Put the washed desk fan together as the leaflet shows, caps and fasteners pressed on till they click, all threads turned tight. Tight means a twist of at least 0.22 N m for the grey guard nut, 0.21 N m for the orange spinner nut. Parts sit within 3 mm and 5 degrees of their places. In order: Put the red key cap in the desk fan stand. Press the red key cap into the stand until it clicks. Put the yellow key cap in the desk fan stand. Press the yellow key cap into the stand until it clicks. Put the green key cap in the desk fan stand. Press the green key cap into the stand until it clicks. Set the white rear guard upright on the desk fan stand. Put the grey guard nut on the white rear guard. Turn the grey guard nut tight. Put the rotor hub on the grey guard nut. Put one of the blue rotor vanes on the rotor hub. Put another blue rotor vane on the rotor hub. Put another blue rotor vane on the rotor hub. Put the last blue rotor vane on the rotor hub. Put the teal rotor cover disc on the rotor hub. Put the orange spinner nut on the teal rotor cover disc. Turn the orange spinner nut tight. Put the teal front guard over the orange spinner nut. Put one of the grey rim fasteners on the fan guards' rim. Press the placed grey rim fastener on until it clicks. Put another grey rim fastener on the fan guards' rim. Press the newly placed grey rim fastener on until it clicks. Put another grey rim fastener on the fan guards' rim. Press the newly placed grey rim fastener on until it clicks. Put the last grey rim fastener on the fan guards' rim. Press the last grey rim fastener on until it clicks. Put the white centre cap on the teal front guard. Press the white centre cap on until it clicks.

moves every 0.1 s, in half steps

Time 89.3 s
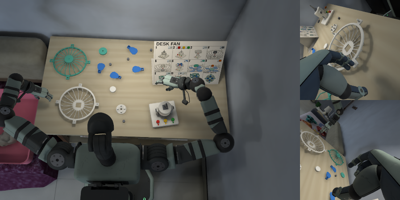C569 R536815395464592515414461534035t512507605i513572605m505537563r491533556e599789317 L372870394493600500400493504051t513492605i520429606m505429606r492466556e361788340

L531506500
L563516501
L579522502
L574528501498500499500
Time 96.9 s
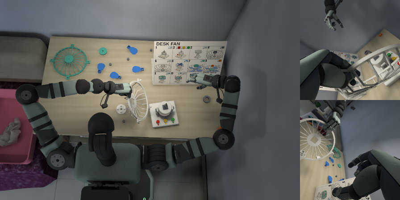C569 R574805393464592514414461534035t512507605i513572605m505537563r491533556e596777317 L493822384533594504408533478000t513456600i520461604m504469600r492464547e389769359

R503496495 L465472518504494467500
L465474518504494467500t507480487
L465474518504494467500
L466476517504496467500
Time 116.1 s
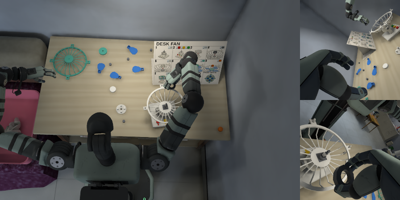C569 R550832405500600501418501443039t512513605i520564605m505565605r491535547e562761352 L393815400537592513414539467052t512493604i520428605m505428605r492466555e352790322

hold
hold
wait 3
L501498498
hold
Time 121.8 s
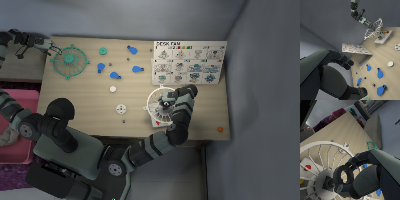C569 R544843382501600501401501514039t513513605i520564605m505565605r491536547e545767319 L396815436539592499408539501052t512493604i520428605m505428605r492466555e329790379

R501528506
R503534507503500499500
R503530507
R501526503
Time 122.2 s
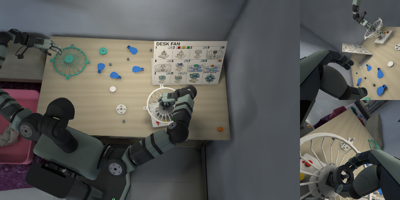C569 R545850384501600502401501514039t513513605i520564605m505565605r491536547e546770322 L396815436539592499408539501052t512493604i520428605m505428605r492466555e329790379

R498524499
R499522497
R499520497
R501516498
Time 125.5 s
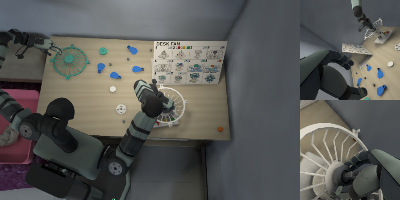C569 R545858384499600498597500476044t513509604i520566605m504566605r491536547e520763346 L396815436539592499408539501052t512493604i520428605m505428605r492466555e329790379

Rt500493500i500508500m500507500r500499503
Rt500494500r500498505
Rt500498500m501504500r500498506
hold
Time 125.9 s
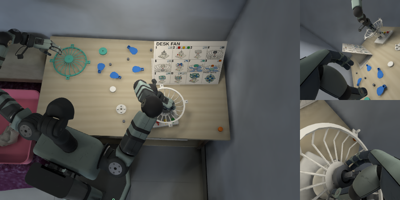C569 R545858384499600498597500476056t513504604i520573605m505572605r491534552e520763346 L395815436539592499408539501052t512493604i520428605m505428605r492466555e329790379

R499500497502484497500r500500503
R498498499504458493500
R499498497503430495500r500500502
R500498496501408498500
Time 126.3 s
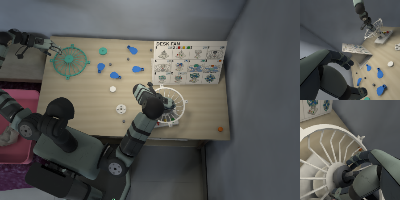C569 R545858384503600500600497504056t513505604i520574605m505573605r491534555e521760342 L395815436539592499408539501052t512493604i520428605m505428605r492466555e329790379

R500500496502398501500
R500500496501396503500e569484404
R499500497501398503500e552484408
R499500497502400501500e529484422
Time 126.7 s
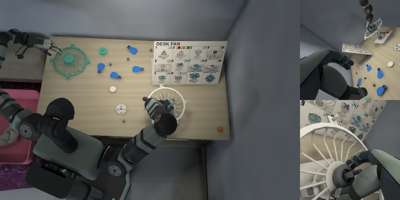C569 R545858384502600501577498564056t513505604i520574605m505573605r491534556e533755324 L396815436539592499408539501052t512493604i520428605m505428605r492466555e329790379

R498498499502400501500e528496435
R500496500501400503500
R503496499501396503500
R504500498501392503500
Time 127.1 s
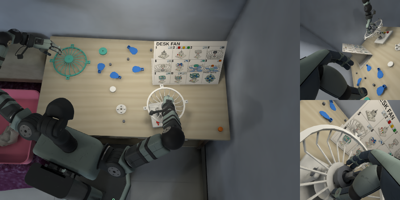C569 R544857384500600502505498600056t513505604i520574605m505573605r491534556e541757311 L395815436539592499408539501052t512493604i520428605m505428605r492466555e329790379

R504500498502392501500
R503500499502392501500
R501498498501392503500
R501498498501392503500
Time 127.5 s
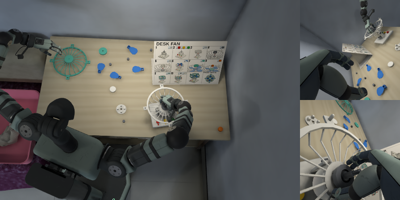C569 R545858384498600502432497574056t513505604i520574605m505573605r491534556e545765317 L396815436539592499408539501052t512493604i520428605m505428605r492466555e329790379

R501500498499398502500t500503500i500497500m500497500
R499500497500414500500t500506500i500495500m500495500
R498498496500440500500m500495500
R499498494500472500500t499505500i500495500m500495500
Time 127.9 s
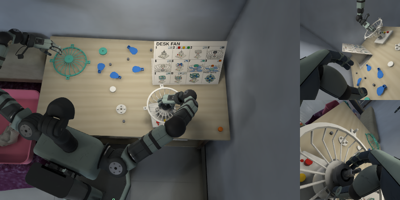C569 R545858384497600501403497524049t513508604i520570605m505570605r491534556e544772329 L396815436539592499408539501052t512493604i520428605m505428605r492466555e329790379

R499498497500500500500t499505500i500495500m500495500
R500500496500522500500i500495500m500495500
R499500497500546500500t500499500i499500500m500495500
R499500497500578500500t501504500i499498500m500498500
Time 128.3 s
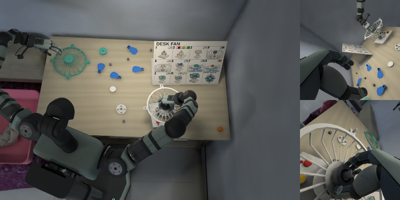C569 R545858384497600501406497533042t512511604i521566605m506565605r491534556e544770326 L396815436539592499408539501052t512493604i520428605m505428605r492466555e329790378

R499500497500600500500t502510499i499496499m500497499r500500498
R500498496500608500500t502516498i499493499m499495498
R499498497500610500500m499494498r500500497e496466441
R499498497498610499500t502515498i499492499m500492498
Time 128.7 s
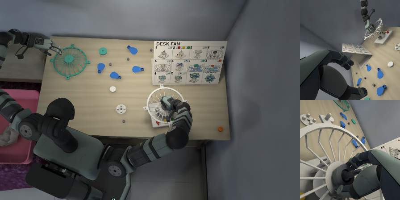C569 R545858384498600502455497589040t512513604i520565605m505565605r491534554e544762313 L396815436539592499408539501052t512493604i520428605m505428605r492466555e329790379

R499498497499610497500r500500498
R499500497499608497500i500492499r500500498
R498500496499604497500m499492498r500500498e458470545
R499500497499598497500
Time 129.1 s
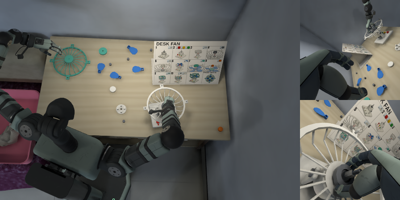C569 R545858384500600503522497597040t512513604i520565605m506565605r491534551e538755315 L396815436539592499408539501052t512493604i520428605m505428605r492466555e329790379

R499500497501594498500t503514498r500501498
R499498497501592498500
R499498497499594497500t502513498i499493499r500501498
R500498500498600499500t501515497i499492499r500501498e422516593
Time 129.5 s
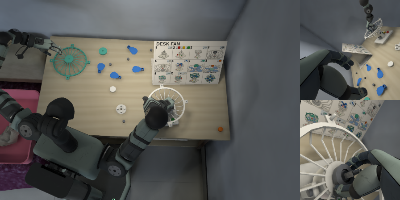C569 R545858384502600502584497554040t513513605i520565605m505565605r491535549e521751334 L396815436539592499408539501052t512493604i520428605m505428605r492466555e329790379

R500498500501606498500t501512498i499493499m500493498
R501498498501600498500t501506500i500497500m500497500
R501498498501584498500t501500500i500501500m500501500r500499501
R501498498501558498500t501500500
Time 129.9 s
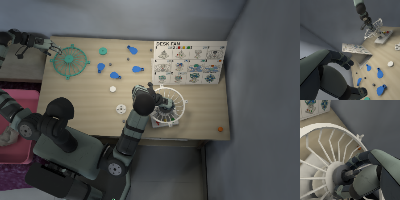C569 R545858384503600500599497488041t512511605i520565605m505565605r491536548e511758347 L395815436539592499408539501052t512493604i520428605m505428605r492466555e329790379

R499498497500528500500t501500500i500501500
R499500497t501500500i500501500m500501500
Rt501499500i500502500
Rt501495500i500505500m500505500r500500501
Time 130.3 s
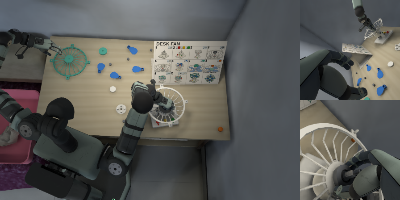C569 R544858384503600499597497476044t513510605i520567605m505567605r491535549e510759349 L396815436539592499408539501052t512493604i520428605m505428605r492466555e329790378

Rt500494500i500506500m500508500r500499503
Ri500505500m500506500r500499505
Rr500499505
R502498497
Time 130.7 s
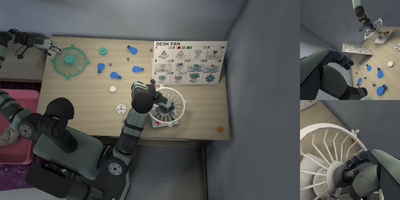C569 R544858384503600499597497476056t513505605i520573605m505574605r491534553e509759349 L395815436539592499408539501052t512493604i520428605m505428605r492466555e329790378

R502494497r500500502
R502490497502496501500
R501492498502476501500
R502498497500452500500
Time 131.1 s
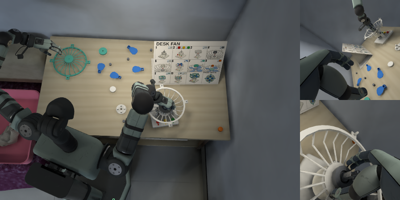C569 R545857384503600500598497483056t513505605i520573605m505574605r491534555e510757347 L395815436539592499408539501052t512493604i520428605m505428605r492466555e329790379

R500500496500424500500
R500500496501402503500
R500500496501394503500
R500500496502394501500e565480418
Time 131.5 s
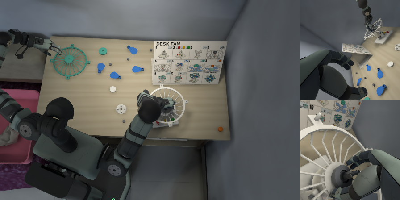C569 R544857384502600501593497537056t513505605i520573605m505574605r491534555e519751335 L395815436539592499408539501052t512493604i520428605m505428605r492466555e329790379

R499502497502394501500e543484430
R501500498501396503500e530492451
R502496501501396503500e544508455
R502496501502396501500
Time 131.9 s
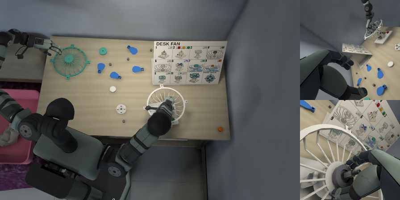C569 R544857384500600502533498594056t513505605i520573605m505574605r491534555e527750323 L395815436539592499408539501052t512493604i520428605m505428605r492466555e329790379

R503498499502394501500
R504498498501392503500
R502500497501392503500e545550507
R501500498501392503500
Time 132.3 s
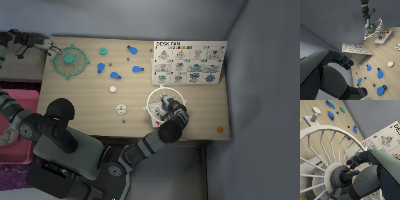C569 R545857384498600502457497590056t513505605i520573605m505574605r491534555e538758320 L396815436539592499408539501052t512493604i520428605m505428605r492466555e329790379

R501498498502392501500
R502498497502392501500
R500500496499406502500
R499500497499426502500
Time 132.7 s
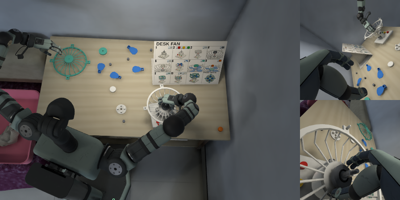C569 R545857384497600501407497536056t513505605i520573605m505574605r491534555e542770329 L396815436539592499408539501052t512493604i520428605m505428605r492466555e329790379

R499502497500456500500
R500506496500482500500t500501500i500499500m500499500
R498506496t500504500i500495500m500495500
R498502496500504500500t500505500
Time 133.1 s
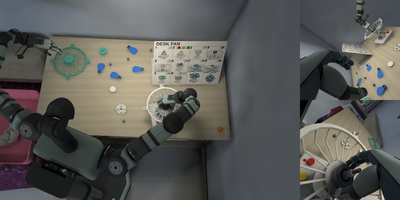C569 R545858384497600500401497516054t513506605i520572605m505573605r491534555e542774333 L396815436539592499408539501052t512493604i520428605m505428605r492466555e329790378

R499500497500516500500i500495500m500495500
R501498498500534500500t500504500i500495500m500495500
R499498497500562500500t500504500i500495500m500495500
R498500496498590499500t500504500i500495500m500495500
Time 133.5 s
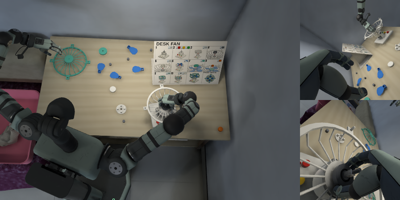C569 R545858384497600501409497540043t513510605i520566605m505566605r491534555e542769329 L396815436539592499408539501052t512493604i520428605m505428605r492466555e329790378

R499500494498606499500t500499500i500501500m500495500e491444445
R500498496501610498500t501500500i500499500m500499500
R500500496501610498500t502506499i500497499m500498499
R499500497498610499500t502513498i499494499m500495498r500500498
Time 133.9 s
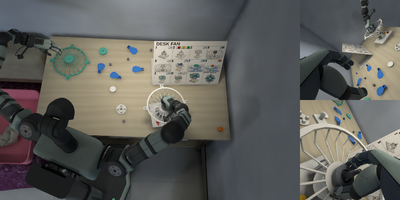C569 R545858384498600503464497593043t512510604i520565605m505565606r491534555e539758319 L396815436539592499408539501052t512493604i520428605m505428605r492466555e329790379

R499500497498610499500t502516498i499493499m500493498
R499500497499610497500i499493499m500492498r500500497
R499500497499604497500e435472552
R499500497499596497500i499492499r500500498
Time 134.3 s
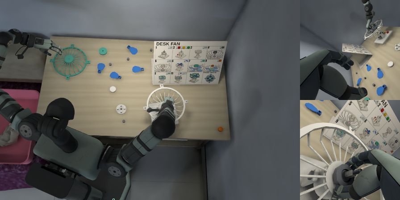C569 R545858384500600503541497591040t512512604i520565605m506565605r491534552e528750323 L396815436539592499408539501052t512493604i520428605m505428605r492466555e329790379

R499500497499594497500r500500498
R501500498499594497500
R501498498501596498500r500500498
R501498498501604498500
